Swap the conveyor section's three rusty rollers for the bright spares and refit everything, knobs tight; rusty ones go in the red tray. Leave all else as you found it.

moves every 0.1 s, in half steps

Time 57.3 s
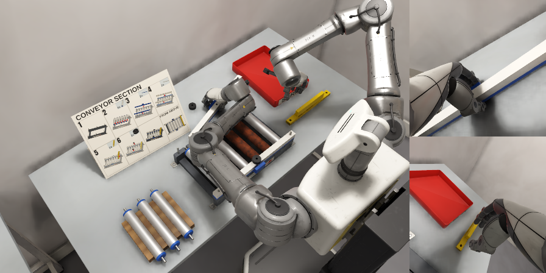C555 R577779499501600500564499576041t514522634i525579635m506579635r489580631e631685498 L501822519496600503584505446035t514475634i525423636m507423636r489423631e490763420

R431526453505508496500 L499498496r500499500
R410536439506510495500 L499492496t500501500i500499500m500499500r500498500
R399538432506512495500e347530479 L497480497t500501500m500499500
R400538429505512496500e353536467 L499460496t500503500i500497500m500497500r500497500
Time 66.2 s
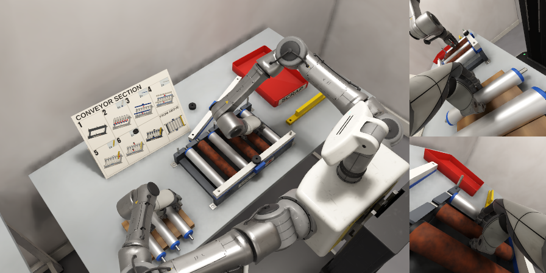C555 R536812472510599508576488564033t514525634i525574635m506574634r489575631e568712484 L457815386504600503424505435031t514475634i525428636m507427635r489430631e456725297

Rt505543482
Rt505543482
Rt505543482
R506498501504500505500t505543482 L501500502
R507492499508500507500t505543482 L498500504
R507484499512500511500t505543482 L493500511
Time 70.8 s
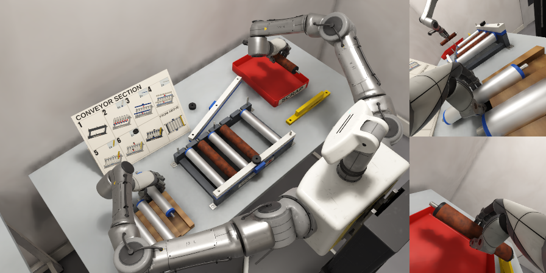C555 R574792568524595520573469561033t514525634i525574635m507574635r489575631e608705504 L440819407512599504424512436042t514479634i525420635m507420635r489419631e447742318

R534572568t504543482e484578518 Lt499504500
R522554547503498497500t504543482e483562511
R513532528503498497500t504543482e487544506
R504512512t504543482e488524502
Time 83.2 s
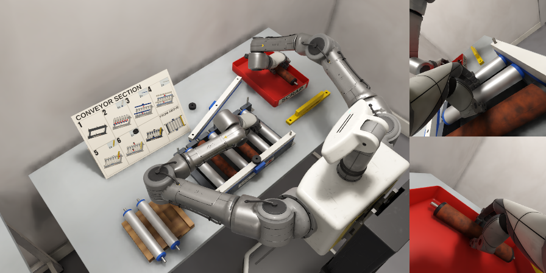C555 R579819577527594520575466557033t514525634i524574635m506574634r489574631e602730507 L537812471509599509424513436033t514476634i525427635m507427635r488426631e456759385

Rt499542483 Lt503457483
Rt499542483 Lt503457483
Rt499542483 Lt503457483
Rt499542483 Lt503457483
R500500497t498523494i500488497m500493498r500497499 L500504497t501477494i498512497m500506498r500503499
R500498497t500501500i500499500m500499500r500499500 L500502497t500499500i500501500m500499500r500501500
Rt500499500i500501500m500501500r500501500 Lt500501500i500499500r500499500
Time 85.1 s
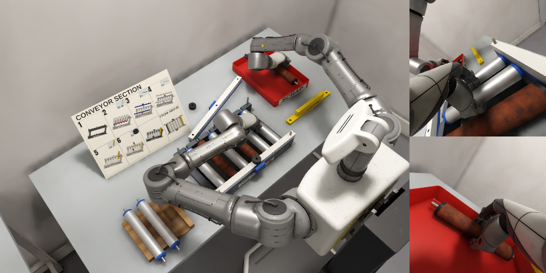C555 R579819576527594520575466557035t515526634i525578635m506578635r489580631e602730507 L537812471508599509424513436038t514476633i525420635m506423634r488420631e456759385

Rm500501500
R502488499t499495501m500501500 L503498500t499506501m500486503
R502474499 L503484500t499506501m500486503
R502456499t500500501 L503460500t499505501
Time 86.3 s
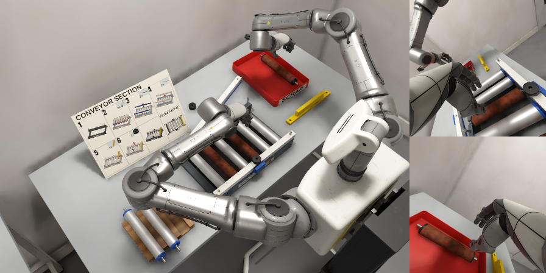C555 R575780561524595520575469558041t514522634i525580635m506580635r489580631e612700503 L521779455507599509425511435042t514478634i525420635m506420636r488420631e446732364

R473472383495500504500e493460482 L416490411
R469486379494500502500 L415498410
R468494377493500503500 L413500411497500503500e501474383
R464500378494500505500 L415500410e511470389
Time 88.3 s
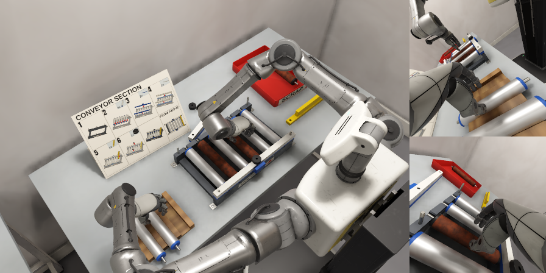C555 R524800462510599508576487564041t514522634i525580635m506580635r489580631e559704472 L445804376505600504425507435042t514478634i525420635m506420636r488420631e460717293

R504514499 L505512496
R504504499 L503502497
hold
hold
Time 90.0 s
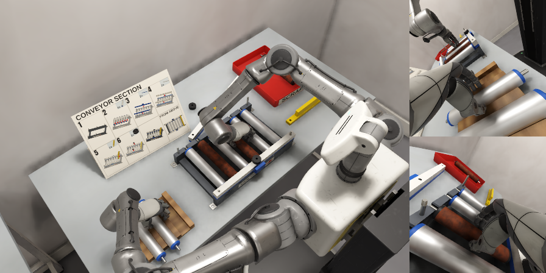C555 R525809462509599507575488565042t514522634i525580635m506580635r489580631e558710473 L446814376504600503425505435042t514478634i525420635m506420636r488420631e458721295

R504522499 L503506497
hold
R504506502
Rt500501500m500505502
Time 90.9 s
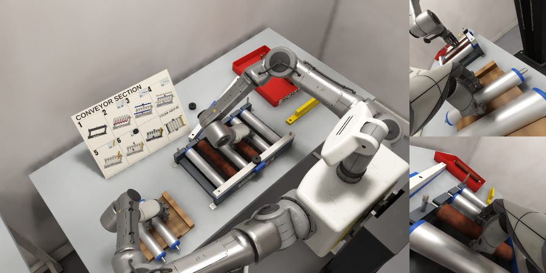C555 R524812462509599508575488565039t514523634i525580635m507576635r489580631e557712473 L446815376504600503424505435036t514477634i525425635m506425636r488423631e457722295

Rm500508502 Lt501495500i500505500m500506500r500504500
Lt500499500i500505500m500503500r500504500
Rm500509502 Lt500497499i500501499m500502499r500505500
Lt501492498i499503499m500502498r500506500
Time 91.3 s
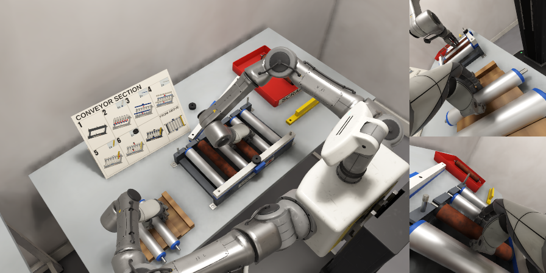C555 R524812462509599508575488565039t514523633i525580635m507577635r489580631e557712472 L446815376504600503424505435033t514477634i525428636m506428636r488428631e457722295

Rt500499501m500509502 Lt501490498
Lt501491498
Rt500498501m500510502 Lt501492499r500501500
Lt500492499
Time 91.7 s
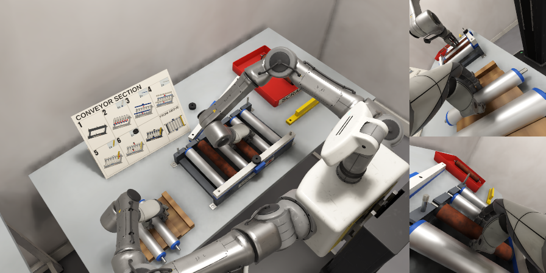C555 R524811462509599508575488565039t514523634i525580635m507577636r489580631e557712472 L446815376504600503424505435032t514475634i525428635m506427635r488430631e457722295

Rm500510501 Lt500492499
Rt500501500i500499500m500503501r500498500
Ri500495500m500496500r500495500
Rr500495500
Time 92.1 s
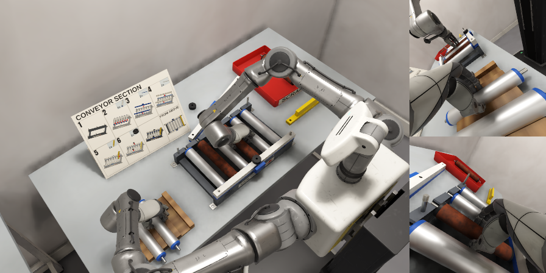C555 R524812462509599508575488565038t514523635i525578635m507576635r489578631e557712473 L446815376504600503424505435032t514475634i525428635m506427635r488430631e457722295

Ri500495500m500502500r500495500
Ri500495500r500495500
Rt500504499i500499500m500499500r500497500
Rt502519496i499492498m500495499r500497499
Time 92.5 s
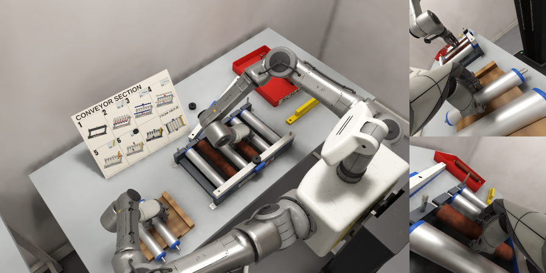C555 R525812462509599508575488565036t514522635i525575636m506574635r489574632e557712473 L446815376504600503424505435032t514475634i525428635m506427635r488430631e457722295

Rt504535489i498483494m500491497r500494498 Lt500492499m500502500r500502499
Rt505545482i498477492m500487495r500493498 Lt500492499
R506498501504500505500t505544482 Lt500492499
R507490499506500508500t505544482 Lt500492498i500503499r500501500
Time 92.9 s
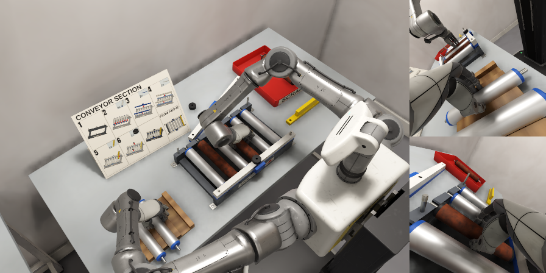C555 R525812462508599509575488565033t514524634i525573635m507573635r489574631e557711472 L446815376504600503424505435032t514475634i525428635m506428635r488430631e457722295

R507482499510500510500t505544482 Lt500492498
R507476497513500513500t505544482 Lt500492498
R506476495513500513500t505544482m499486495e496470483 L503500500t500492499
R505478496512500511500t505544482i498477492 L501500504t500492499
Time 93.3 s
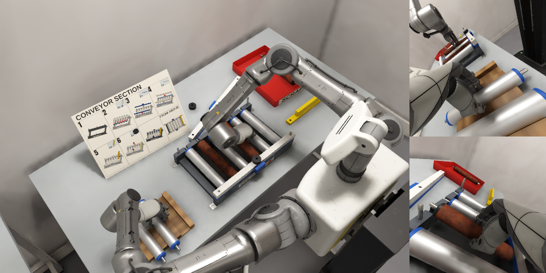C555 R525809462502599516576488564033t514524634i525573635m507574635r489574631e557706470 L446815376504600503424505435032t514475634i525428635m506428635r488430631e457722295

R503486497508500507500t505544482 L493498511t500492499
R500490503t505544482 L485498523t500492499
R493494511t505544482 L473500534t500492499r500502499
R487494518t505544482 L465500543t500492499e476528540
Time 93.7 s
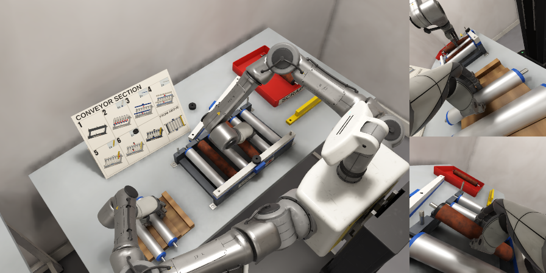C555 R525806462498598521577488563033t514524634i526573635m507574635r489574631e557704469 L443815379504600503424505435031t514475634i525428635m506427635r488430631e455725298

R485492523t505544482 L460500550t500492499
R485488523t505544482 L459500551t500492499r500501500
R488476517500500500500t505544482 L460500550t500492499
R493464508t505544482 L462500546t500493499
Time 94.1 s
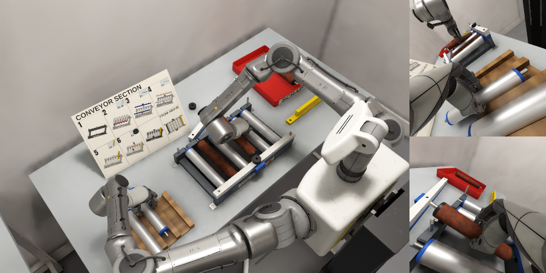C555 R521804467498598520577488563033t514524634i526573635m507574635r489574632e558703470 L434815390504600503424505435031t514475634i525428635m506427636r488430631e450731307

R498448501t505544482 L469500538t499493499
R501440502499500498500t505544482 L477500529t499493498r500502499
R503454500t505544482 L490498516t499493498r500501500
R504476499t505544482 Lt499493498
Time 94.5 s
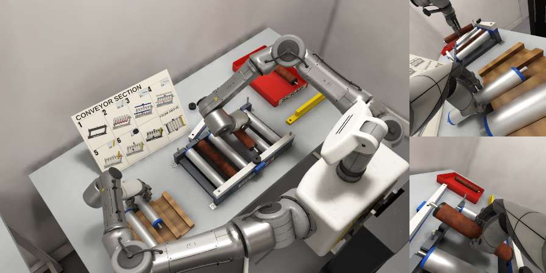C555 R520794468499598520577488563033t514524634i526573635m507574635r489574632e561697470 L428815397504600503424505435031t514475634i525428635m506427636r488431631e448735313

Rt505544482 Lt499493499
Rt505544482 Lt499493499
Rt505544482 Lt499493499
R503496500t505544482 Lt499493499
R504494502t505544482 Lt499495499i500502500
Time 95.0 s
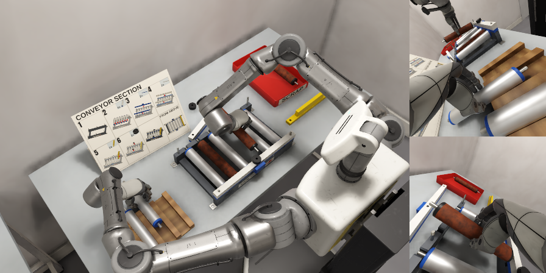C555 R520793468499598520577488563033t514524634i526573635m507574635r489574632e561697470 L428815397504600503425505435031t514474634i525428635m506427636r488431631e448734313

R509488511t505544482 Lt500498500i500501500m500501500
R517478527t505544482 Lt500501500i500499500m500499500r500499500
R529460556500502497500t505544482
R540448578501502494500t505544482 L503498500t500501500i500499500m500499500r500498500
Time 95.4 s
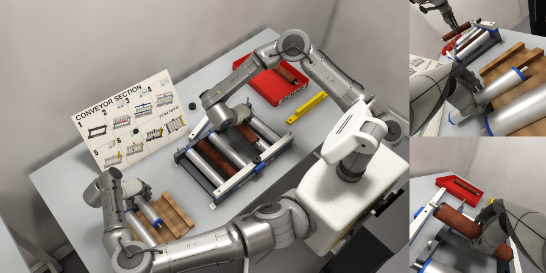C555 R522790472499598520577488563033t514524634i526573635m507574635r489574632e566693474 L428815397504600503425505435033t514475634i525427635m506427636r488430631e448734313

R547444593499502493500t505544482r500492498 L503504500501502494500t500501500i500499500m500498500
R552448600499502493500t505544482 L500512500501502492500t500503500i500497500m500496500r500497500
R554456605501502492500t505544482e559478532 L500518500501500489500t499504500i500495500m500495500r500496500
R555466607501504492500t505544482e552486530 L500518500501500489500t499504499m500497500r500496500e493520523
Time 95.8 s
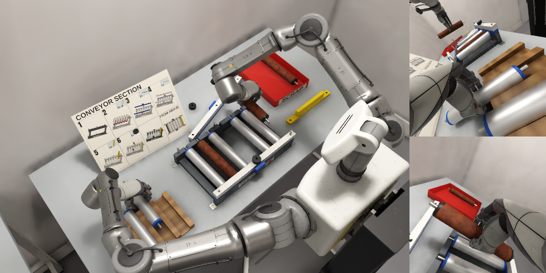C555 R534779495505598519577484562033t514524634i526573635m507574635r489574632e580687482 L428817397509599504425510435040t514480634i525424635m506423636r488426631e447738315

R554476608501504492500t505544482e551496531 Li500498500
R555484610502502493500t505544482e545504531 L502502499
R556492611502502493500t505544482
R555498610501502492500t505544482
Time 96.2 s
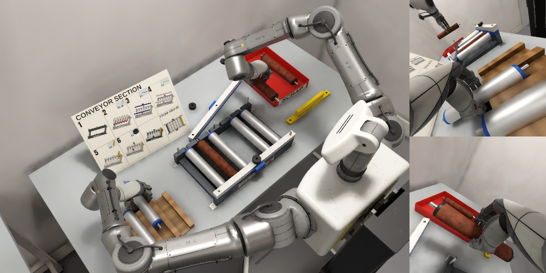C555 R545776519511598519577479560033t514524634i526573635m507574635r489574632e592686489 L428819397512599504425512435042t514479633i525422635m506422636r488424631e447738317

R554508608501502492500t505544482
R554518608502502493500t505544482
R554530605502502493500t505544482i496477492 Lt499504501
R551542602502502493500t505544482e516562536
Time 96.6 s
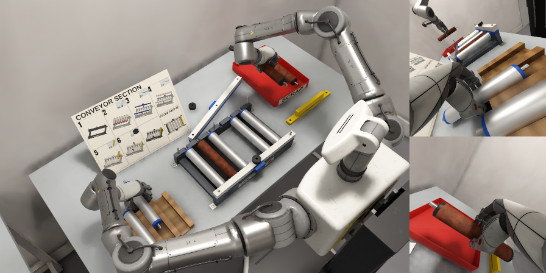C555 R557780542518597518577475559033t514524634i525573635m507574635r489574632e598693496 L428819397512599504425511435042t514479634i525422635m506422636r488424631e447738317

R546556596502502493500t505544482i497477492e509574537
R544568590503502495500t505544482e502580532
R541574583503502495500t505544482e501590530
R538572572502500496500t505544482
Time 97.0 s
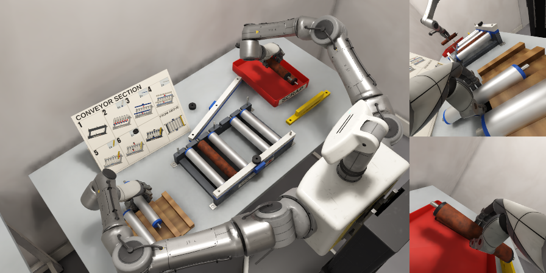C555 R565792560522596518577471557033t514524634i524573635m507574635r489573632e601709503 L428819397512599504425511435042t514480634i525422635m506422636r488424631e447738316

R527554553502500499500t505544482
R517532530502500499500t505544482
R506514511t505544482
R501504502t505544482
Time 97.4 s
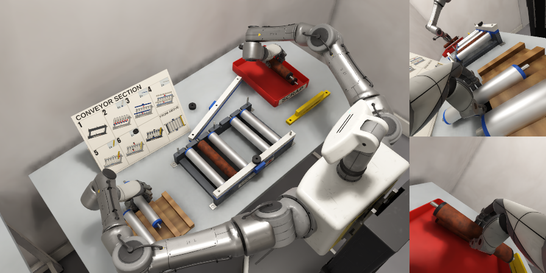C555 R571802571525595517576470557033t514524634i524573635m507574635r489573632e600718505 L428819397512599504425511435043t513480634i525422635m506422636r488424631e447738316

Rt505544482
Rt505544482
Rt505544482
Rt505544482 Lt500503499
Rt505544482
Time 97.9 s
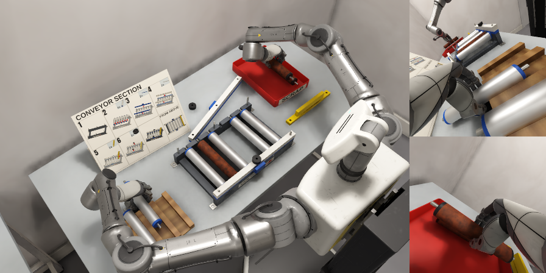C555 R570803571525595518576470557033t514524634i524573635m507574635r489573632e600718505 L428819397512599504425512435042t514480634i525422635m506422636r488424631e447738317

Rt505544482
R500496497t505544482 Lt499504500
R499496496t505544482
Rt505544482
Rt504544482 Lt499504501
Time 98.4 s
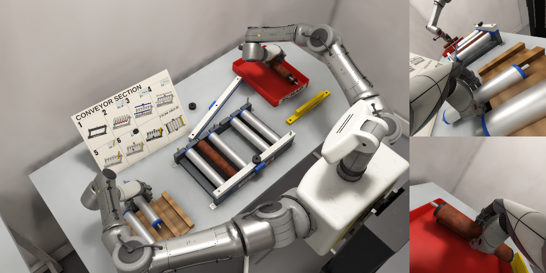C555 R570803570525595518576470557033t514524634i524573635m507574635r489573632e600718505 L428819397512599504425512435042t514480633i525422635m506422636r488424631e447738317

Rt504544482
Rt504544482
Rt504544482 Lt500501500i500503500m500504500r500504500
Rt504544482 Lt500499500i500505500m500506500r500505500
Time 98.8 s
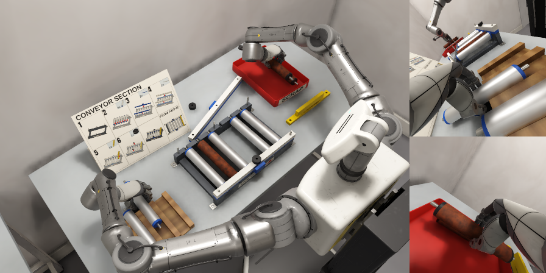C555 R570803570525595518576470557033t514524634i524573635m507574635r489573632e600718505 L428819397512599504425511435043t513480634i525422635m506422636r488424631e447738317

Rt504544482 Lr500505500
Rt504544482 Li500505500m500506500r500499500
Rt504544482 Li500505500m500501499
Rt504544482 Lt500497500i499500500m500501499r500501499
Rt504544482 Lt502481497i499508498m500506498r500503499
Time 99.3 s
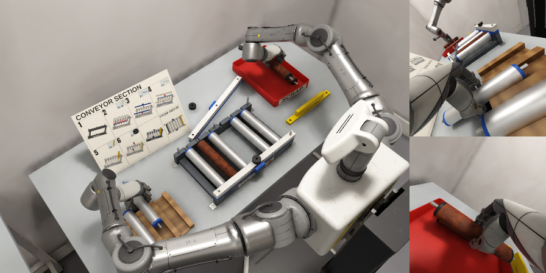C555 R570803570525595518576470557033t514524634i524573635m507574635r489573632e600718505 L428819397512599504425512435037t514480634i525427636m506427636r488426631e447738316

Rt504544482r500492497 Lt504465490i498516495m500511497r500505499
Rt504543482 Lt505455483i498524491m500515495r500506498
Rt504544482 Lt505457483
Rt504544482r500493498 L504492499t505457483i497526491m499517494r500507498
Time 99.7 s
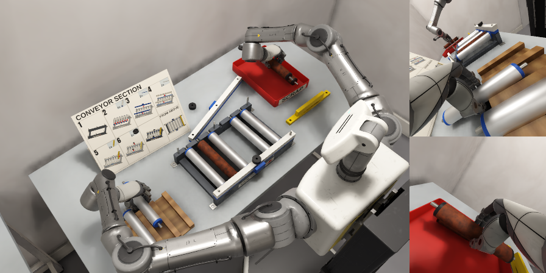C555 R570803570525595518576470557033t514524634i524573635m507573635r489573631e600718505 L428819397512599504425512435033t514476634i525427635m507427636r488426631e447738316

Rt504544482 L503480497t505457483i497525491
Rt504544482 L502460499t505457483
Rt504544482 L503438500t505456483
R504502499t504544482 L503430500t505456482m500516494
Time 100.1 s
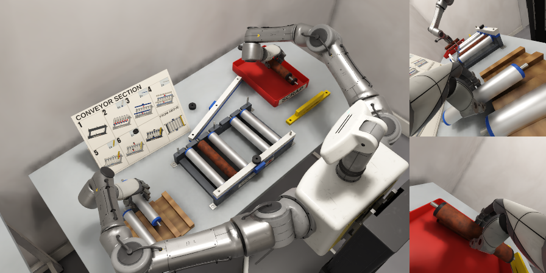C555 R570803570525595518576470557033t514524634i524573635m507573635r489573631e600718505 L428812397512599504425512435033t514477634i526428635m506428636r488427631e447735315

R506514498500498500500t503544482 L504442499t505456482
R505530496502496499500t503544482 L504462499t505456482
R503542497t503544482 L503480500t505456483
R503548497t503544482 Lt505456483
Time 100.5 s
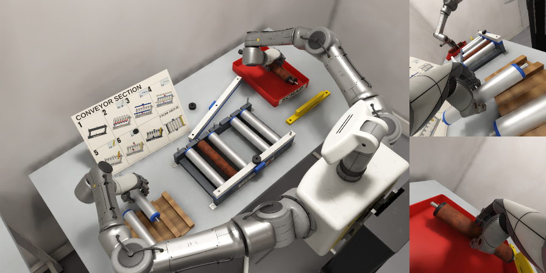C555 R570809570525595519575469558033t514524634i524573635m507573635r489573631e599722505 L428804397512599504425512435033t514477634i526428635m507428636r488427631e448732313

R504546499t503544482i498478492 Lt505456483
R503538497t503544482 Lt505456482
R503524497t503544482 Lt505456482
R503514497t503544483m499487496 Lt505456482
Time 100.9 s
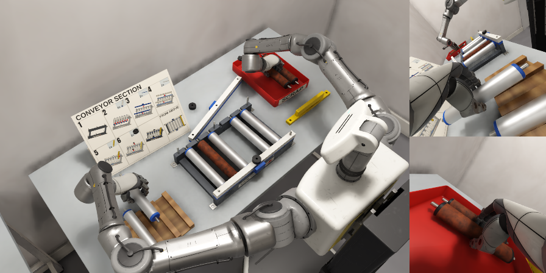C555 R570817570525595519575469558033t514524634i524573635m507573635r489573631e597728505 L428804397512599504425512435033t514477634i526428635m507428636r488427631e448732313

R504504499t503544483 Lt505456483
Rt503544483 Lt505456483r501506499
Rt503544482 Lt505456483
Rt503544482 Lt505456483
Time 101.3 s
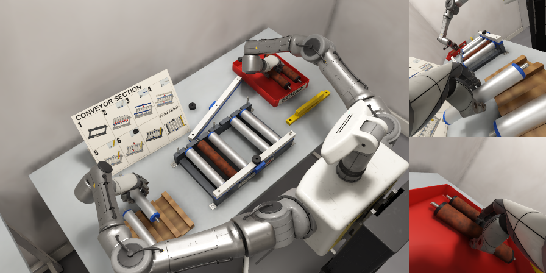C555 R570819570525595519575469558033t514524634i524573635m506573635r489573631e597729505 L428804397512599504425512435033t514477634i526428635m507428636r489427631e448732313

Rt503544482 Lt505456483r500507498
Rt502544482 Lt505456483
Rt502543482 L507490502t505456483
Rt502543482 L515480509t505456483
Rt502543482 L529464520t505456483
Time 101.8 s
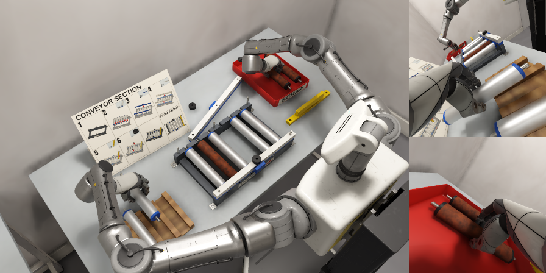C555 R570819570525595519575469558033t514524634i524573635m506573635r489573631e597729505 L429803398512599504425512435033t514477634i526428635m507428636r489427631e448731313

Rt502543482 L549440535501500502500t505456483e501476504
Rt502543483 L565424546503500503500t505456483e503466503
Rt502543483 L577420551505500503500t505456483e501470507
Rt502543483 L583426559505500503500t505456483e498478514
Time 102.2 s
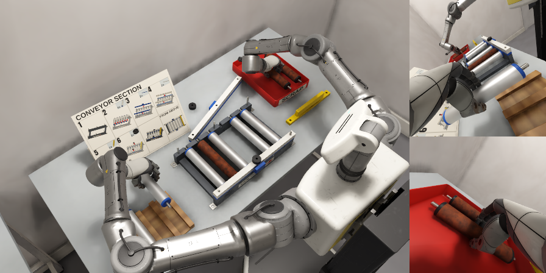C555 R570819570525595519575469558033t514524634i524573635m506573635r489573631e597729505 L441790407510599505424511436033t514477634i526428635m507428636r489427631e449725313

Rt502543483 L587434564505500503500t505456483e494486525
Rt501543482 L592444567t505456483e493492529
Rt501543483 L596458569504500502500t505456483e490494539
Rt501543483 L600472571507500502500t505456483
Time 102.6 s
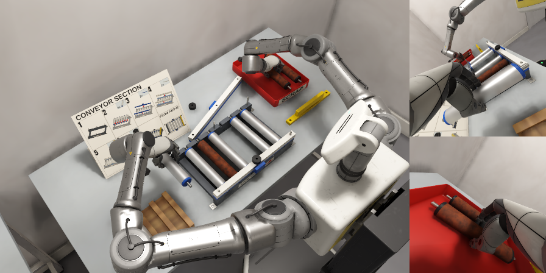C555 R570819570525595519575469558033t514524634i524573635m506573635r489573631e597729505 L460779421508599508424511436033t514477634i526428635m507428636r489427631e448722318

Rt501543483 L602484572508500504500t505456483
Rt501543483 L602492572t505456483
Rt501543482 L602498572505500503500t505456483
Rt501543482 L603504574507500505500t505456483e489510586
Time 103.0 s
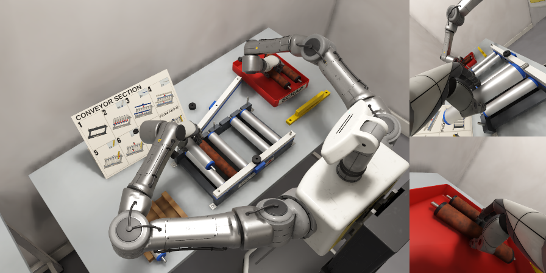C555 R570819570525595519575469558033t514524634i524573635m506573635r489573631e597729505 L480777437505599511424511436033t514477634i526428635m507428636r489427631e445723331

Rt501543483 L602512572508500504500t505456483e493512590
Rt501543483 L600522574507500502500t505456483e496520598
Rt500543483 L598532570507500502500t505456483e500530600
Rt500543483 L595538567507500502500t505456483e506538600
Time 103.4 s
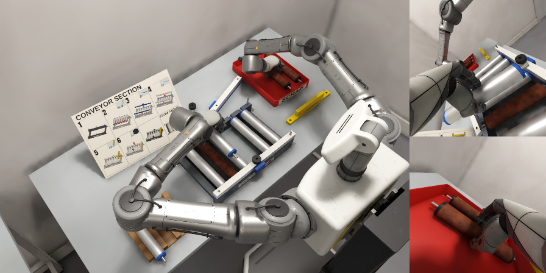C555 R570819570525595519575469558033t514524634i523573635m506573635r489573631e597729505 L501782453502599514424511436033t514477634i526428635m507428636r489427631e444727351

Rt500543483 L593548564507500505500t505456483
Rt500543483 L584556560t505456483
Rt500543483 L567566549507500502500t505456483
Rt500543483 L545568531t505456482
